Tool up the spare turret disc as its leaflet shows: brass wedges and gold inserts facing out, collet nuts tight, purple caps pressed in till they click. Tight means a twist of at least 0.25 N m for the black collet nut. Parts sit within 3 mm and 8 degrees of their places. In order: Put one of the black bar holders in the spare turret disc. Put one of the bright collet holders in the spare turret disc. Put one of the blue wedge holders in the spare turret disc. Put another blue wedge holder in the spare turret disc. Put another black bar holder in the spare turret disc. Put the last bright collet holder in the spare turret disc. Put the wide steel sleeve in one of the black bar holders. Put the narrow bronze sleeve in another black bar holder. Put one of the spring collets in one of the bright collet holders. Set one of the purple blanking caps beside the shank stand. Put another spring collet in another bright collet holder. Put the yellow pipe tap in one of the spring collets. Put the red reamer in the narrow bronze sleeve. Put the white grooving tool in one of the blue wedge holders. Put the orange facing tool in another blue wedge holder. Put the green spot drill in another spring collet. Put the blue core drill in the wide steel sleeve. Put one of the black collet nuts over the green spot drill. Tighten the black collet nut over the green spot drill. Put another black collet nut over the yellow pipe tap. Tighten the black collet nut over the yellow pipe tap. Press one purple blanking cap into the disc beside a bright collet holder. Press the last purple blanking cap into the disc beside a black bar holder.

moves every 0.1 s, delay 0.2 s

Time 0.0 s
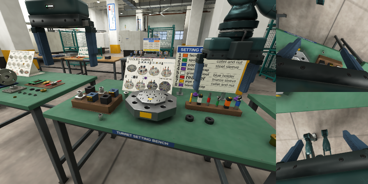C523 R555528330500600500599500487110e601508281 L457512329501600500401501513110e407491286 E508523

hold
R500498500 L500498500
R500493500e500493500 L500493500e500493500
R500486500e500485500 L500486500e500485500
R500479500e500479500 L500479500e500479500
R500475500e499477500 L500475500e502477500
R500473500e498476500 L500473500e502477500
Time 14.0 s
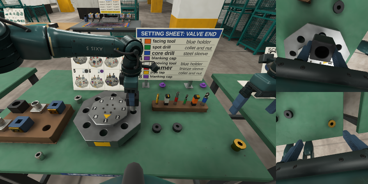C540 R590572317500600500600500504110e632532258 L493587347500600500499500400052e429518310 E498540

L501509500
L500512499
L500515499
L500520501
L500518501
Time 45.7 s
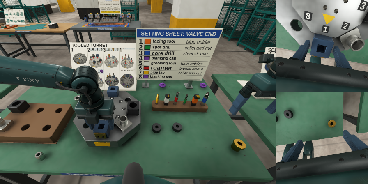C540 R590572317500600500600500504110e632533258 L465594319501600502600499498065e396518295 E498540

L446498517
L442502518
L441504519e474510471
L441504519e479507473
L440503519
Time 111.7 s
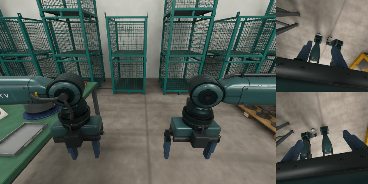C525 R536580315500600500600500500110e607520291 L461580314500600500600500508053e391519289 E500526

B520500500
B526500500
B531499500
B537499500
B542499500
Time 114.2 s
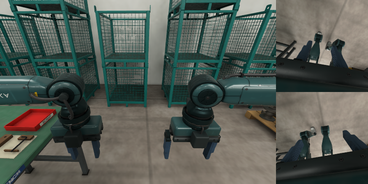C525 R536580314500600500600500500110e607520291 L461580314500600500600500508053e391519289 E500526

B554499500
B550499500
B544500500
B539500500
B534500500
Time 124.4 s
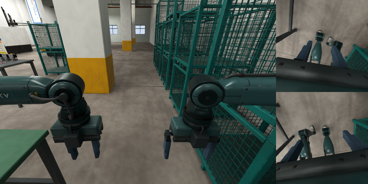C525 R536580315500600500600500500110e607520291 L461580314500600500600500508053e391519289 E500526

B546500500
B551500500
B556500500
B560500500
B564500500
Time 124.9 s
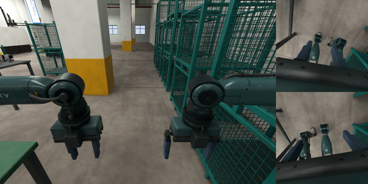C525 R536580315500600500600500500110e607520291 L461580314500600500600500508053e391519289 E500526

B567500500
B570500500
B572500500
B574500500
B575500500
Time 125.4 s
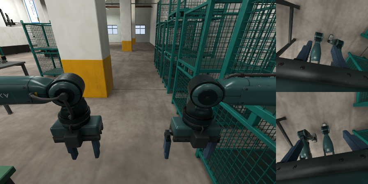C525 R536580314500600500600500500110e607520291 L461580314500600500600500508053e391519289 E500526

B575500500
B575500500
B575500500
B574500500
B572500500
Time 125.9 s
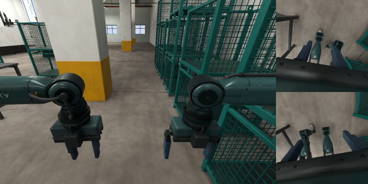C525 R536580314500600500600500500110e607520291 L461580314500600500600500508053e391519289 E500526

B570501500
B567501500
B564500500
B560499500
B556500500
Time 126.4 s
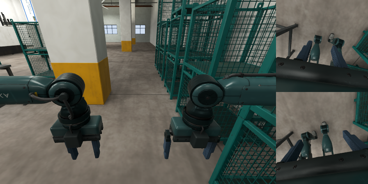C525 R536580314500600500600500500110e607520291 L461580314500600500600500508053e391519288 E500526

B552500500
B547500500
B541500500
B535500500
B530500500
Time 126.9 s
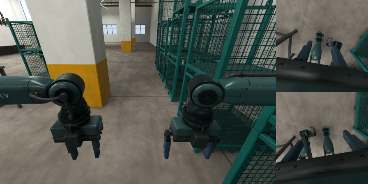C526 R536580314500600500600500500110e607520290 L461580314500600500600500508053e391519288 E500526

B524500500
B517500500
B510500500
hold
hold
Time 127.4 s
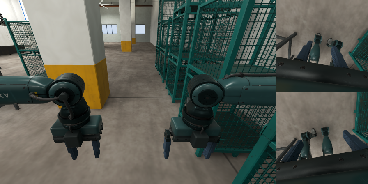C525 R536580314500600500600500500110e607520291 L461580314500600500600500508053e391519288 E500526

hold
B502500501
B506500505
B511500511
B517500517
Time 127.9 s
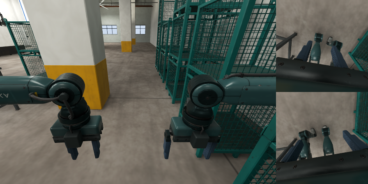C525 R536580315500600500600500500110e607520291 L461580314500600500600500508053e391519289 E500526

B523500523
B528500529
B533500534
B538500539
B543501545
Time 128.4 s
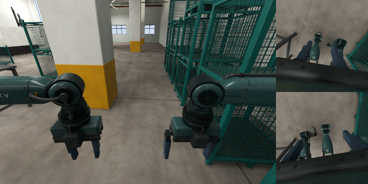C525 R536580315500600500600500500110e607520291 L461580314500600500600500508053e391519289 E500526

B548501550
B552502554
B556502558
B560502562
B563502566
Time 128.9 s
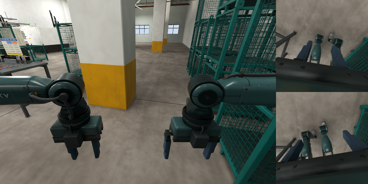C525 R536580315500600500600500500110e607520291 L461580314500600500600500508053e390519289 E500526

B566503569
B569503571
B572503574
B573504576
B574504577
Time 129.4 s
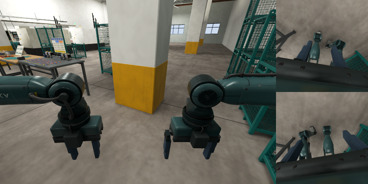C525 R536580315500600500600500500110e607520291 L461580314500600500600500508053e390519289 E500526

B575504578
B576504579
B577504580
B576504579
B575503578
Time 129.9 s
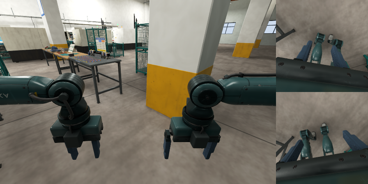C525 R536580314500600500600500500110e607520291 L461580314500600500600500508053e390519289 E500526

B574503577
B573503576
B571504573
B568503570
B565503568
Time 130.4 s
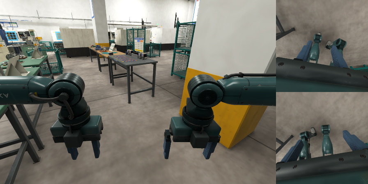C525 R536580314500600500600500500110e607520291 L461580314500600500600500508053e390519288 E500526

B562502565
B559502561
B555502557
B550501552
B546501548
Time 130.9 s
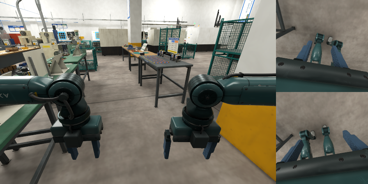C525 R536580314500600500600500500110e607520291 L461580314500600500600500508053e390519288 E500526

B541501543
B536501538
B531500532
B526500527
B520499521
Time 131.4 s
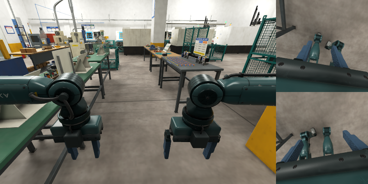C525 R536580314500600500600500500110e607520291 L461580314500600500600500508053e391519288 E500526

B515500515
B509500509
hold
hold
hold
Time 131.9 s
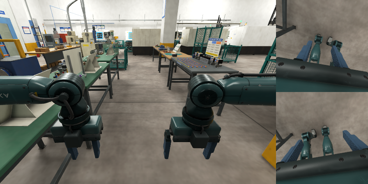C525 R536580314500600500600500500110e607520290 L461580314500600500600500508053e391519288 E500526

B502500500
B505500501
B510500501
B514500500
B519500499
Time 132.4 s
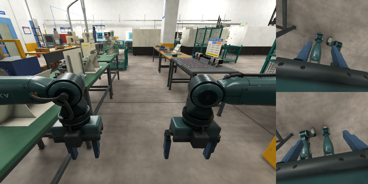C525 R536580315500600500600500500110e607520291 L461580314500600500600500508053e391519289 E500526

B523501500
B528501500
B532501500
B536500500
B540500500
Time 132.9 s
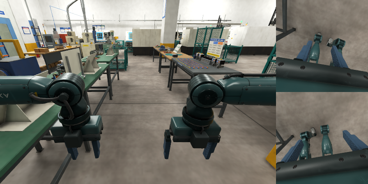C525 R536580315500600500600500500110e607520291 L461580314500600500600500508053e391519289 E500526

B545501500
B548501499
B552501499
B555501500
B558501500
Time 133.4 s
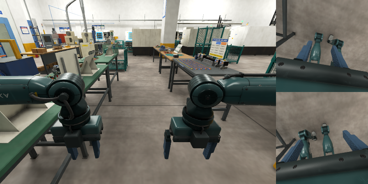C525 R536580315500600500600500500110e607520291 L461580314500600500600500508053e391519289 E500526

B561501500
B564501500
B567501500
B569501499
B571501499
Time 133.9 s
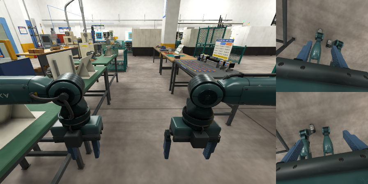C525 R536580315500600500600500500110e607520291 L461580314500600500600500508053e391519289 E500526

B573501500
B574501500
B575501500
B576501499
B577501499
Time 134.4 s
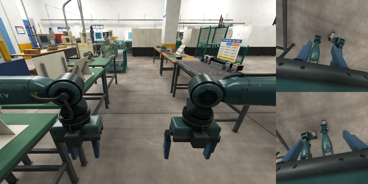C525 R536580314500600500600500500110e607520291 L461580314500600500600500508053e391519289 E500526

B578501499
B578501500
B578502500
B577502500
B576501500
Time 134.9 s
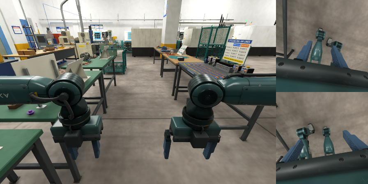C525 R536580314500600500600500500110e607520291 L461580314500600500600500508053e391519289 E500526

B575501500
B574501499
B572501499
B570501500
B569501500
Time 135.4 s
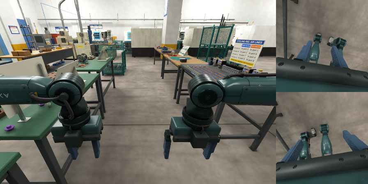C525 R536580314500600500600500500110e607520291 L461580314500600500600500508053e391519288 E500526

B566501500
B564501499
B561501499
B558501500
B554501500
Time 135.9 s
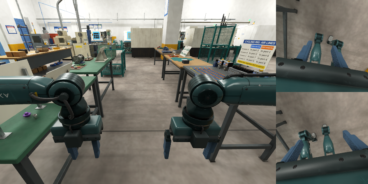C525 R536580314500600500600500500110e607520291 L461580314500600500600500508053e391519289 E500526

B550501500
B547501500
B543501500
B539500499
B535500499
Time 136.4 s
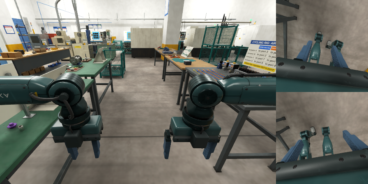C525 R536580314500600500600500500110e607520291 L461580314500600500600500508053e391519288 E500526

B531500500
B527501500
B522501500
B518500500
B513500500
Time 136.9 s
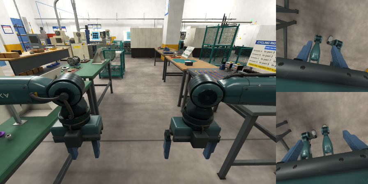C525 R536580314500600500600500500110e607520291 L461580314500600500600500508053e391519288 E500526

B508500500
hold
B503499504
B507498510
B514497519
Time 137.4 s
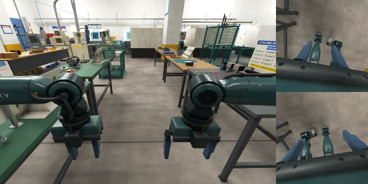C525 R536580315500600500600500500110e607520291 L461580314500600500600500508053e391519289 E500526

B520496527
B526495535
B531494543
B535493550
B540492557
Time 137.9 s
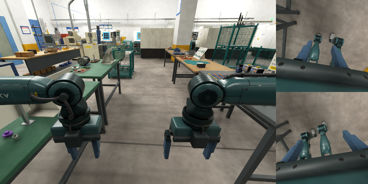C525 R536580315500600500600500500110e607520291 L461580314500600500600500508053e391519289 E500526

B544491563
B548491568
B552491572
B555491577
B557490580
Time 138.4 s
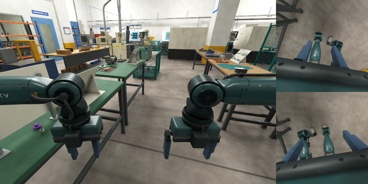C525 R536580315500600500600500500110e607520291 L461580314500600500600500508053e390519289 E500526

B559490583
B560490584
B561490585
B561490585
B560490585
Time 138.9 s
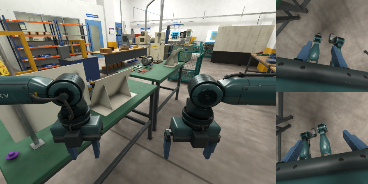C525 R536580314500600500600500500110e607520291 L461580314500600500600500508053e390519289 E500526

B559490583
B557490581
B555490577
B552491573
B548491568
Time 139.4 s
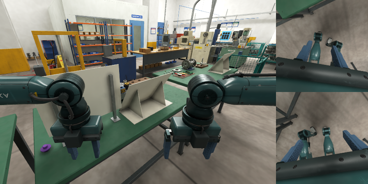C525 R536580314500600500600500500110e607520291 L461580314500600500600500508053e390519288 E500526

B544492563
B540492557
B536493551
B531494543
B525495536
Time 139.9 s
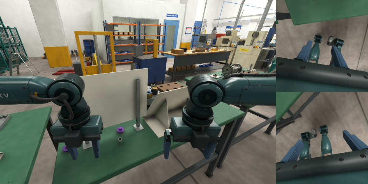C525 R536580314500600500600500500110e607520291 L461580314500600500600500508053e391519288 E500526

B519496528
B513497520
B508498511
hold
hold
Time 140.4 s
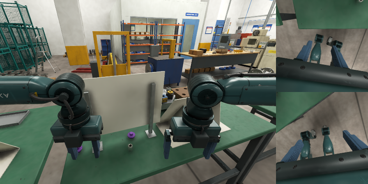C525 R536580314500600500600500500110e607520291 L461580314500600500600500508053e391519288 E500526

hold
hold
hold
E500505
E500523
E500546
